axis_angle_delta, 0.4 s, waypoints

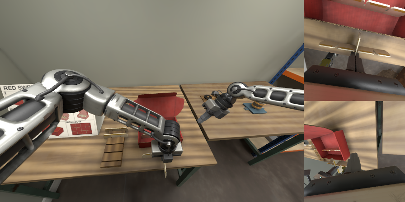R 414 -295 111, 1 47 -88, -2 -88 -47, 0. L 283 -81 47, 0 1 -100, -5 -100 -1, 1. Base. Head -6 42. Camera 123 -9 535, 74 -8 -67, -11 -99 0

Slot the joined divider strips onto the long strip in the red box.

right position: 0.0 0.0 0.0
left position: 0.4 0.1 5.7; gripper: 0.0
base: 0.0 0.0 0.0
head: 0.1 0.0
